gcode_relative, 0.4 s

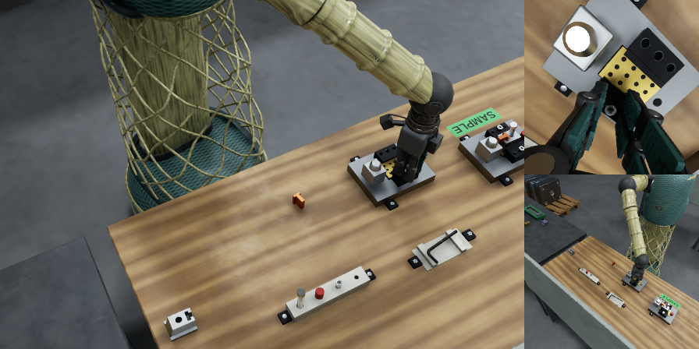R 837 91 67, 0 0 -100, -24 97 0, 22. Base. Camera 1290 -682 1123, -48 38 -79, 62 79 0

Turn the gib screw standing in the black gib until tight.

G91 G1 X0.6 Y-1.0 Z1.1 A-0.1 B-0.1 C47.8 S21.5
